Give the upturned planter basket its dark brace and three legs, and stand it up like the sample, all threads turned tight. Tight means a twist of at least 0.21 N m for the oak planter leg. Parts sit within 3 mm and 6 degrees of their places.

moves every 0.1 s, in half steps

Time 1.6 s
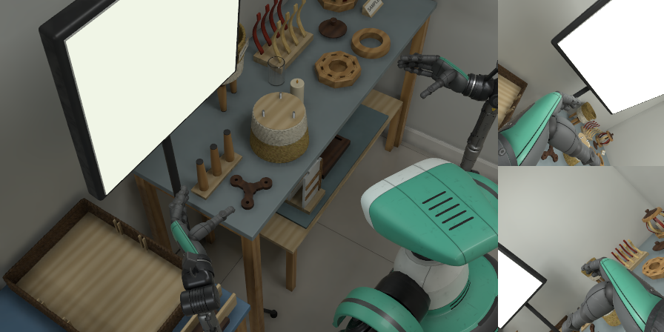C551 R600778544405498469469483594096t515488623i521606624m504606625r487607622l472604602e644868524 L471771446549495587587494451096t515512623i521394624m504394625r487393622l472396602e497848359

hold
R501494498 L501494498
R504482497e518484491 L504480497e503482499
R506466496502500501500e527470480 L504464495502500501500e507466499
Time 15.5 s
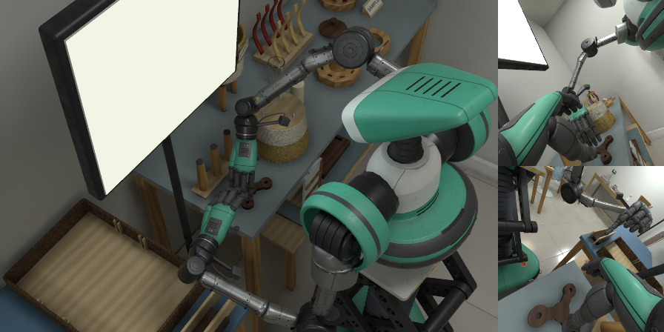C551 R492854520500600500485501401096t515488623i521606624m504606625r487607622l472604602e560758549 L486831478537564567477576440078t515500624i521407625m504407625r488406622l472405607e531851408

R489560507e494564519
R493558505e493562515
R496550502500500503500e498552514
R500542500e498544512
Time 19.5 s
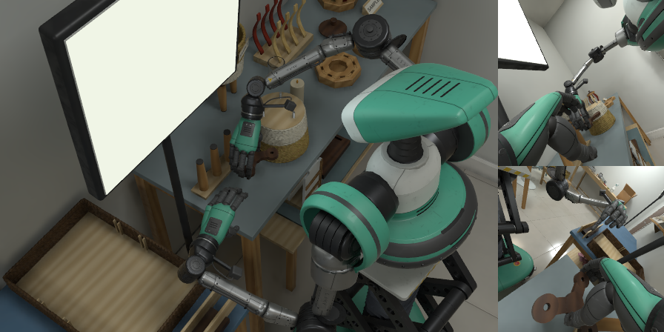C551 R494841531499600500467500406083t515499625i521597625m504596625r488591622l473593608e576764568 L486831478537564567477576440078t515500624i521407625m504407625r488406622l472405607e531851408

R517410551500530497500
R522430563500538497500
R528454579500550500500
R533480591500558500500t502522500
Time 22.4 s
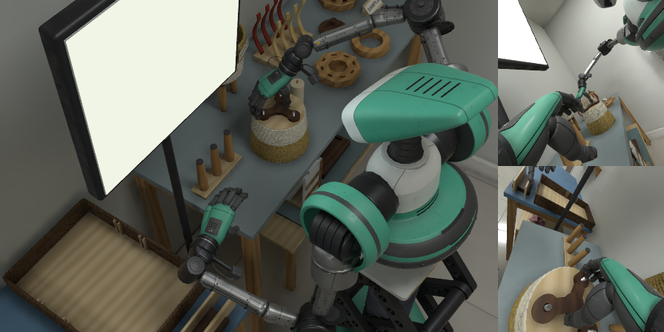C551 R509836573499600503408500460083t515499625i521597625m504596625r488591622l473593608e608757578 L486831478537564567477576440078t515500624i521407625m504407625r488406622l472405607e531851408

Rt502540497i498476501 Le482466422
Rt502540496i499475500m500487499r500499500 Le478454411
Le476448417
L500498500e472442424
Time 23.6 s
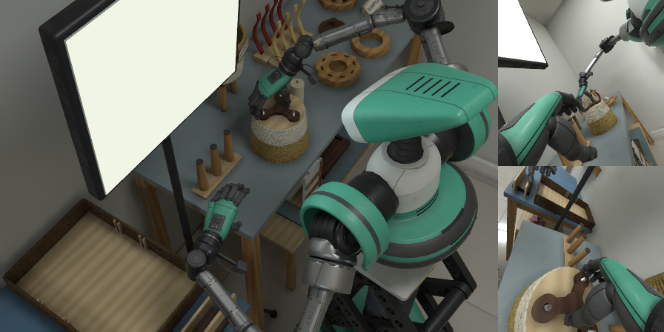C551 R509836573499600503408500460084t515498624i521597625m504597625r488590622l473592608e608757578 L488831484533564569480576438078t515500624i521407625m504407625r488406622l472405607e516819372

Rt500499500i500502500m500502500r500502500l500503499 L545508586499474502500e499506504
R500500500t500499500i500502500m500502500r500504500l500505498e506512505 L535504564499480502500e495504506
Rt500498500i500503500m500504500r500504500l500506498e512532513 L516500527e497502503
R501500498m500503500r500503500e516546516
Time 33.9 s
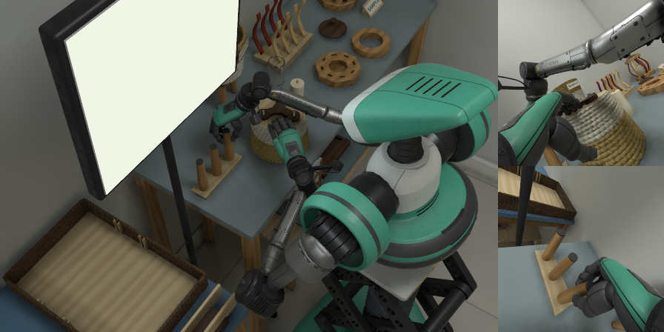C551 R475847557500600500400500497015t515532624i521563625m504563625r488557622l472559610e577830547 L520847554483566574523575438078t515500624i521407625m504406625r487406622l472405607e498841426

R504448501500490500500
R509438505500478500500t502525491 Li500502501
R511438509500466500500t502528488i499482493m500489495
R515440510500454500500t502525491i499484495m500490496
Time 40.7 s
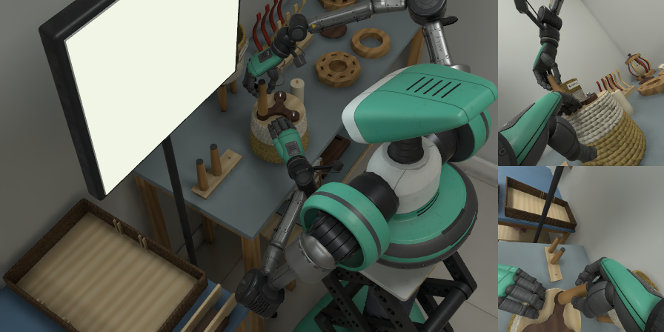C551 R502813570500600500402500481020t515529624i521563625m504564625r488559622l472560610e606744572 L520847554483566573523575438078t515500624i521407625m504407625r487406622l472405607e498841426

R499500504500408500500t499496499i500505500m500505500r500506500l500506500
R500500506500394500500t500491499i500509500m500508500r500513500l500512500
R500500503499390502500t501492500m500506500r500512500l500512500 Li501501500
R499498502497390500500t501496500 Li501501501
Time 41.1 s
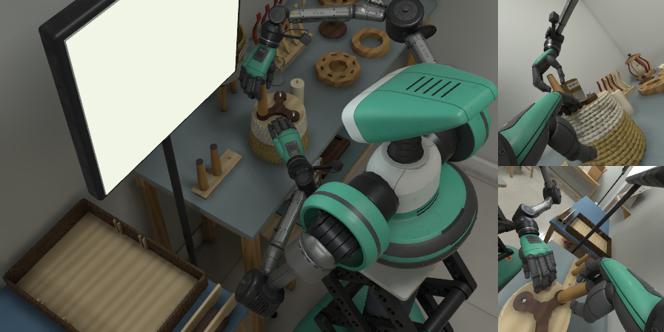C551 R502813571500600501448501414036t515521624i521572625m504572625r488572622l472573610e595760577 L520847554483566574523575438078t515500624i521407625m504407625r487406622l472405607e498841426

R499498502497390500500
R499500502500392500500t500501500
R499500502500396500500
R500498497498420499500
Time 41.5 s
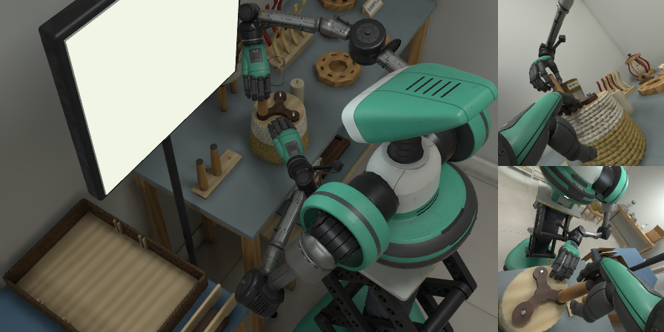C551 R502813571500600499523499403036t515521624i521573625m504572625r488573622l472574610e571768565 L520847554483565574523575438078t515500624i522407626m504407625r487406622l472405607e498841426

R500498497501450498500e435502440 Lm501512500
R500498500503476500500
Li499501500
hold
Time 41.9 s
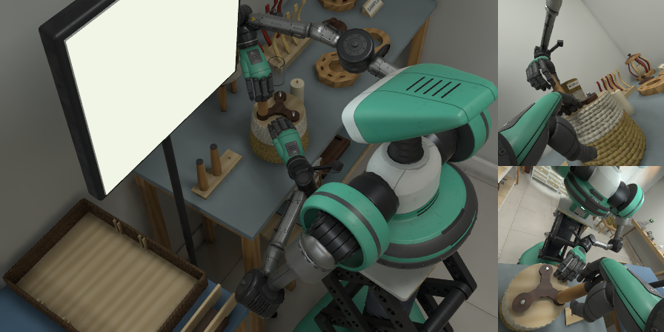C551 R502813570500600500538500407036t515521624i521573625m504572625r488573622l472575610e563768557 L520847554483566574523575438078t515500624i521407626m504407625r487406622l472405607e498841426

Li499501499
Rt500501500i500499500m500498500r500498500l500499500
Rt500507500i500493500m500493500r500492500l500493500
Rt500511500i500489500m500489500r500489500l500489500
Rt500508500i500492500m500493500r500496500l500493500
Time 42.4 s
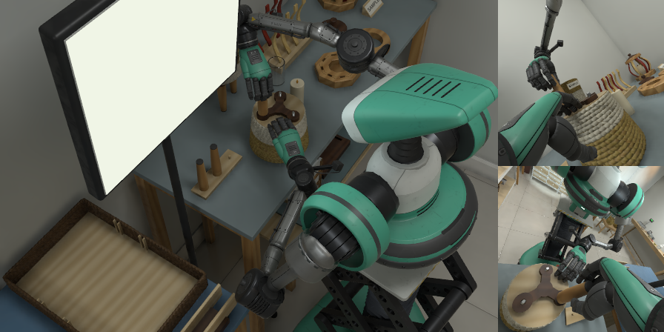C551 R502813570500600500538500407028t515525624i521569625m504568625r488568622l472570610e563768557 L520847554483566574524575438078t515500624i521407625m504406625r487406622l472405607e498841426

Rt501507498i499497499m500498499r500496500l501496499
R502500501498502499500t502519493i499492497m500497498r500497500l501498499
R502500501498504499500t504532486i499485494m501493497l500498500 Li500501501
R500500500500516500500t504533486i499483494m501492497
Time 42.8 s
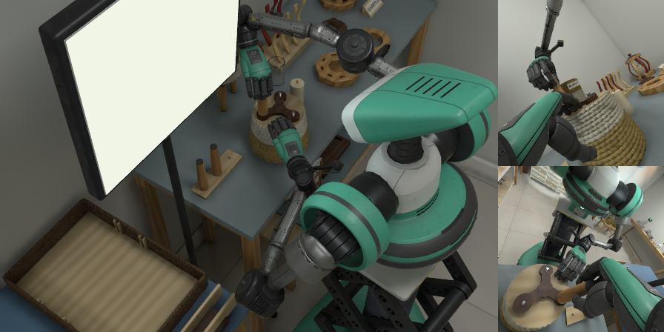C551 R502813571500600500536499407016t515532623i521564625m504563624r488561622l473564609e563768557 L520847554483565574524575439078t515500624i521407625m504407625r487406622l472405607e498841426

R500500500500532500500i499482494m501491497r500499500l500498500 Lm500512500
R501500498500556500500i499481493m500490496r500498500
R501500498500580500500m500489496e590458561 Le500500500
R500500500500590500500
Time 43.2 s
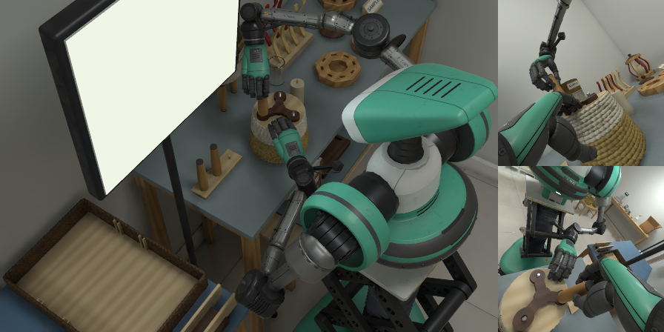C551 R502813571501600500497500400015t515533623i521564625m504563624r488560622l473562609e576762568 L520847554483565574523575439078t515500624i521407626m504407625r487406622l472405607e498841426

R498500499499592502500
R498502499499594502500
R498502499500594500500 Lm500512500
R498502499500592500500
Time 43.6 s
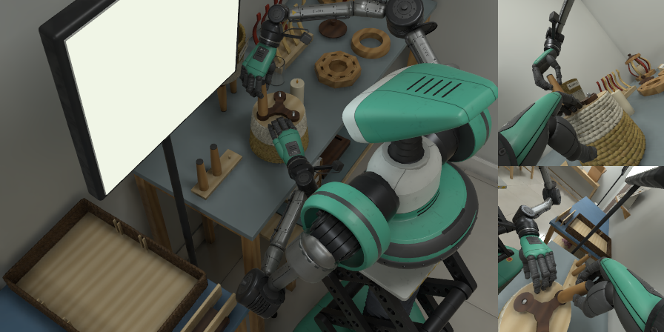C551 R503813570501600500433501426015t515533623i521564625m504563624r488559622l473562609e596753574 L520847554483565574523575439078t515500624i521407626m504407625r487406622l472405607e498841426

R496502499500592500500e559446489
R494502498500592500500 Li501501500
R494502498500588500500
R496502499500558500500t504530487i499482494
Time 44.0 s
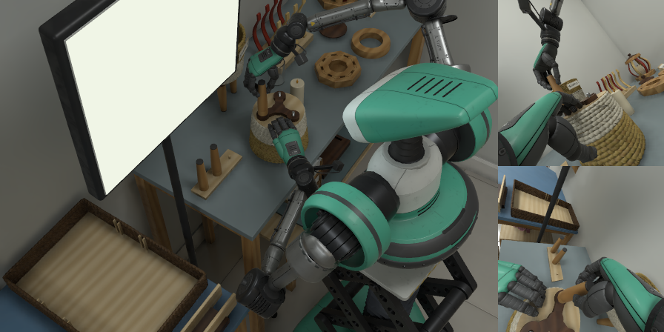C551 R502813570500600500401500484015t514533623i521563625m504563624r488559622l473562609e604738568 L520847554483566574523575438078t515500624i521407626m503407625r487406622l472405607e498841426

R496502502500524500500
hold
Rt505528488i499484494m501491497
Rt504522491i499487495m501493497
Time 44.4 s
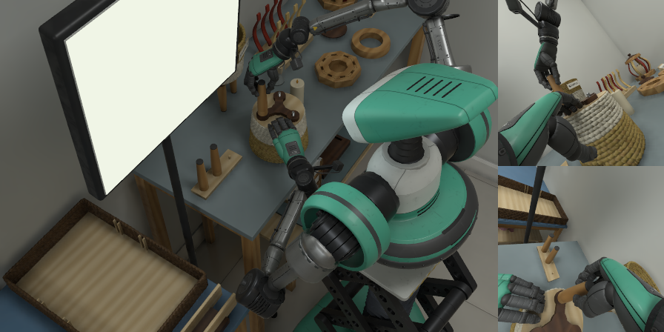C551 R502813570500600499400500495015t514533623i521563625m504563625r488559622l473562609e604734565 L520847554483566573523575438078t515500624i522406626m504406625r487406622l472405607e498841426

R497502500501496498500t501509498i500495499m500497499 Li499502499
R496502499501494498500t500499500i500501500m499500500 Lm501512499
R496502499500482500500t500499500m500501500r500502500l500502500
R497502500500466500500t500499500i500502500m500502500r500503500l500503500
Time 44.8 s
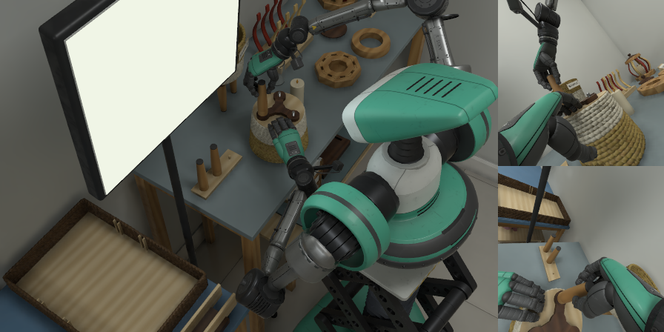C551 R502813569500600500401500488019t514529624i521564625m503563625r488559622l473562609e604736567 L520847554483566574523575438078t515500624i521407624m504406625r487406622l472405607e498841426

R499502502500438500500t500500499i500503500m500503500r500503500l500503500
R499502504500410500500t500496499i500506500m500505500r500506500l500506500 Li500501501
R500500506499394502500t500492500i500507500m500507500r500510500l500510500
R499500504497390500500t500491500i500505500r500510500l500509500 Li500501501
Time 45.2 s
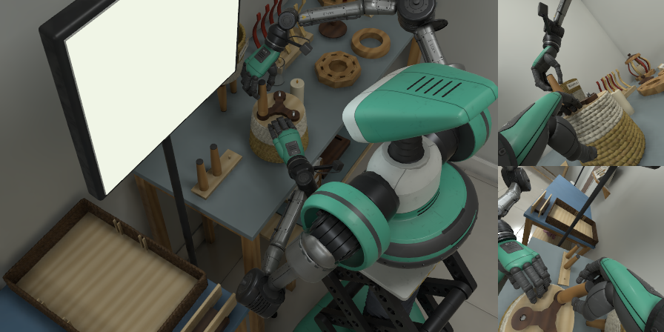C551 R502813570501600501419501442026t514527623i521569625m503568625r488565622l473567609e599753575 L520847554483566573523575438078t515500624i521407625m504406625r487406622l472405607e498841426

R499500502497390500500t501495501
R498500499500392500500
R499500502500392500500t501501500l500501500
R499500502500394500500t500501500 Lm499512500
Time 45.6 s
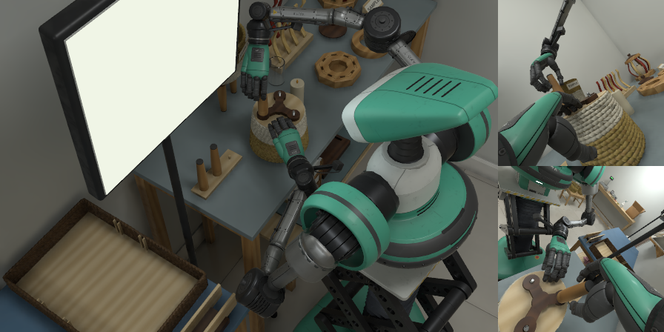C551 R502813571499600500496500400037t515520624i521572625m503572625r488573622l473575609e577764569 L520847554483566573523575438078t515500624i521407625m505406625r487406622l472405607e498841426

R498500496498418499500
R498498496500450497500
R498498499501476498500e466504463
hold
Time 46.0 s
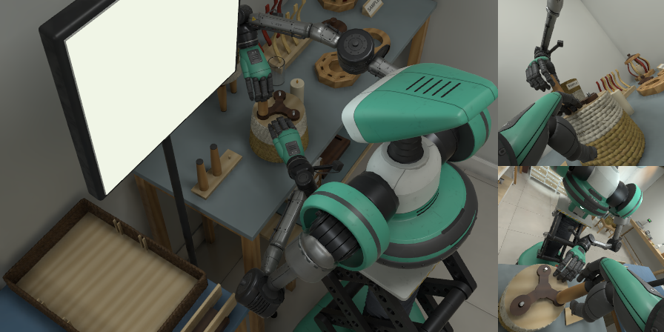C551 R502813570500600499538499407036t515521624i521572625m503572625r488573622l472575609e563769557 L520847554483566573523575438079t515500624i521406625m504406625r487406622l472405607e498841426

Lm499513499
Lr501500500
R500500500 Lm500514499
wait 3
Lr499500500
hold
Lm499514499
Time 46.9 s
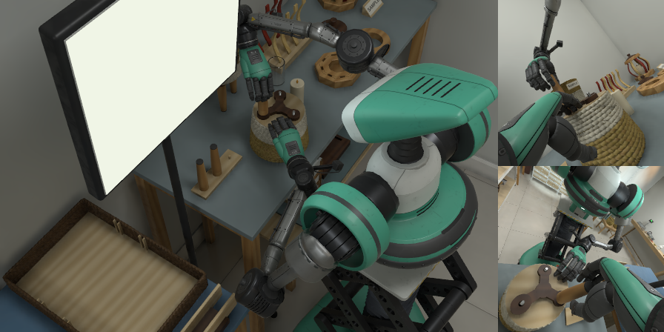C551 R502813571500600500538500408036t515521624i521572625m503572625r488573622l472575609e562768557 L520847554483566573523575438078t515500624i521406625m504406625r487406621l472405607e498841426

hold
hold
hold
Li500503500m500515499
hold
hold
Li500502501
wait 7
Lm499515499
hold
Li500503500
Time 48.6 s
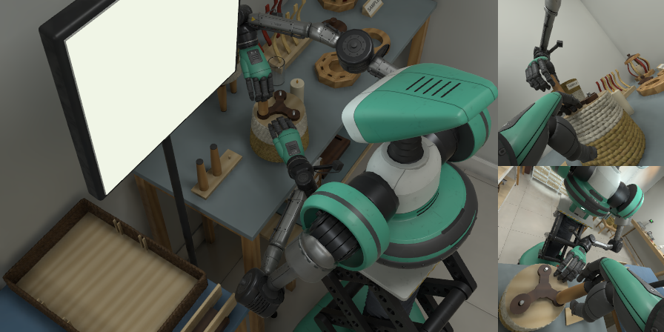C551 R502813571500600500538500408036t515521624i521572625m503572625r488573622l472575609e562768557 L520847554483566573523575438078t515500624i521407626m504406625r487406621l472405607e498841426

Lm500516499
Rt500504500i500496500m501496500r500495500l500495500
R502500504t500510500i500490500m501490500r500489500l500489500 Li500502500
R503500505t500511500i500489500m500489500r500489500l500489500
R502500504500502500500t501507499i499497500m500499500r500496500l500496500
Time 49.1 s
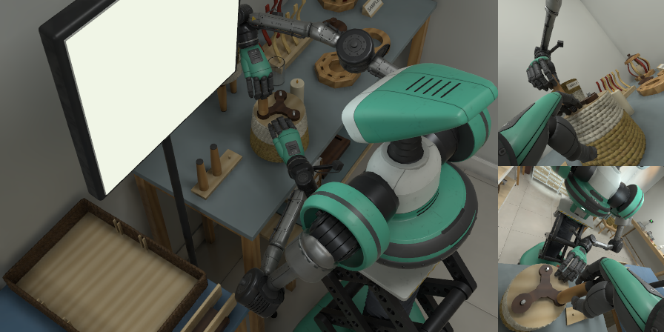C551 R503813571500600500538500407019t515529624i521564625m504563625r488563622l472565609e563768557 L520847554483566574523575438078t515500624i521407625m504407625r487406621l472405607e498841426

Rt502518494i499492497m500497498r500497500l500497500 Li500502500
R500500500500502500500t504530487i499485494m501493497
R500500500500510500500t504530487i499483494m500492497
R500498500500522500500t503523491i499486495r500498500l500498500
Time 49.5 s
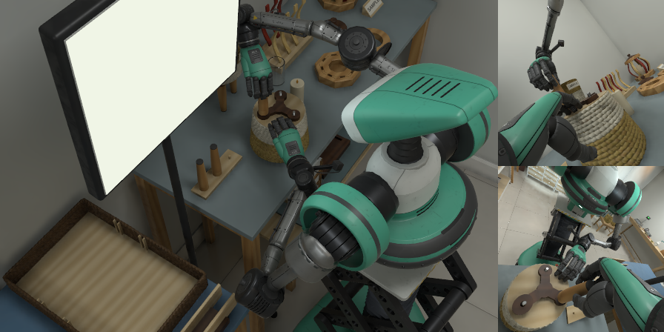C551 R503813571500600500534500406016t515533623i521564625m504564625r488561622l472563609e564768559 L520847554483566574523575438077t515500624i521408625m504407625r487406621l472405607e498841426

R500500500500544500500t503524490i499484494m500492497
R500500500500570500500 Li500501500m500514499
R500500500500586500500t503526489i500483494m501491497
R500500500500592500500t504529487i499481493
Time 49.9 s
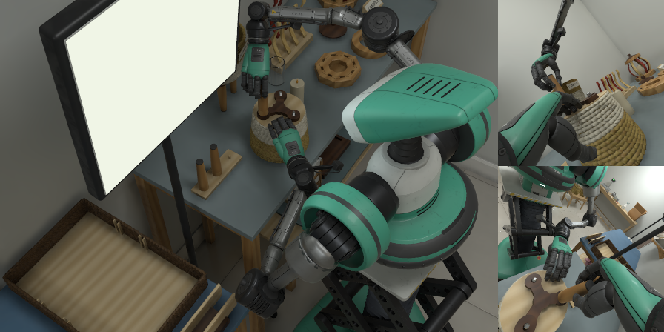C551 R503813571501600500480501402015t515533623i522564625m504564625r488560622l472561609e579761569 L520847554483565574523575438077t515500624i521408625m504407625r487406621l472405607e498841426

R497500500500594500500t504531486m501490496e598454533
R497500500500594500500t504532485i498479492m501488496r500499500l500499500 Li499500500
R497502500500592500500
R497502500500592500500e573464504
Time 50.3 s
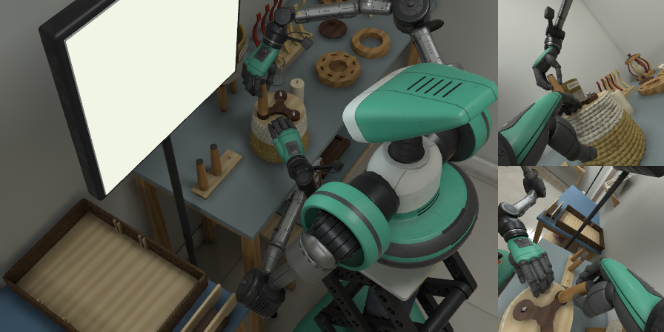C551 R503813571501600500422501438015t515533623i520564625m504563625r488559622l472561609e598751574 L520847554483566574523575438078t515500624i520407625m504407625r487406621l472405607e498840426

R496502502500594500500e558460494
R494502500500594500500t504531486i500480493m501489496r500499500 Li501500500m500514499
R494502500502574501500t504530487i500481493m501490496
R496502502502538501500t503529488i499482494
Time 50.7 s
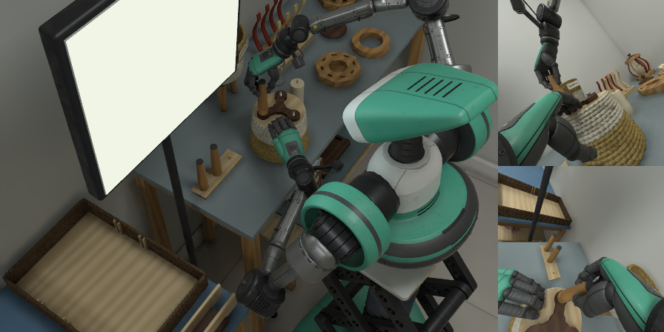C551 R502813570500600500401500489015t515533623i522563625m504563625r488558622l472560609e605739568 L520847554483566573523575438078t515500624i521407625m503407625r487406621l472405607e498840426

R496502502500512500500t503527489i498484494m500491496 Lm501514499
Rt503525490m500491497
Rt503524491i499485495m500492497 Li500501501
Rt502514496i500492498m500496499
